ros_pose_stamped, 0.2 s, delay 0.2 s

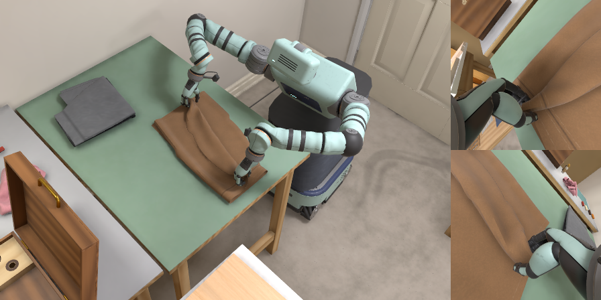R 527 -308 33, -20 5 -98, 96 -20 -21, 21, tips 12 22 104, 18 56 105, 3 57 105. L 687 83 34, -20 2 -98, -97 11 20, 17, tips 12 -24 105, 17 -54 104, 3 -54 105. Base. Camera 1481 638 1392, -49 -39 -78, -64 77 1
right_pose: {position: {x: 0.5269, y: -0.3081, z: 0.0334}, orientation: {x: -0.773, y: -0.626, z: 0.065, w: 0.082}}
right_gripper: {position: 0.0211}
right_thumb: {thumb_x: 0.0125, thumb_y: 0.0225, thumb_z: 0.1044}
right_index: {index_x: 0.0176, index_y: 0.0558, index_z: 0.1051}
right_middle: {middle_x: 0.0034, middle_y: 0.0565, middle_z: 0.1051}
left_pose: {position: {x: 0.6866, y: 0.0833, z: 0.0343}, orientation: {x: 0.663, y: -0.742, z: -0.074, w: 0.068}}
left_gripper: {position: 0.0175}
left_thumb: {thumb_x: 0.0118, thumb_y: -0.0239, thumb_z: 0.1047}
left_index: {index_x: 0.0170, index_y: -0.0541, index_z: 0.1043}
left_middle: {middle_x: 0.0034, middle_y: -0.0539, middle_z: 0.1051}
base: {forward: 0.0000, left: 0.0000, turn_left: 0.000}

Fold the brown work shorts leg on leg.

right_pose: {position: {x: 0.5193, y: -0.3060, z: 0.0373}, orientation: {x: -0.770, y: -0.624, z: 0.086, w: 0.105}}
right_gripper: {position: 0.0350}
right_thumb: {thumb_x: 0.0124, thumb_y: 0.0161, thumb_z: 0.1044}
right_index: {index_x: 0.0177, index_y: 0.0628, index_z: 0.1052}
right_middle: {middle_x: 0.0034, middle_y: 0.0629, middle_z: 0.1051}
left_pose: {position: {x: 0.6782, y: 0.0839, z: 0.0379}, orientation: {x: 0.660, y: -0.739, z: -0.099, w: 0.090}}
left_gripper: {position: 0.0312}
left_thumb: {thumb_x: 0.0129, thumb_y: -0.0186, thumb_z: 0.1046}
left_index: {index_x: 0.0178, index_y: -0.0597, index_z: 0.1054}
left_middle: {middle_x: 0.0034, middle_y: -0.0601, middle_z: 0.1051}
base: {forward: 0.0001, left: -0.0001, turn_left: 0.000}
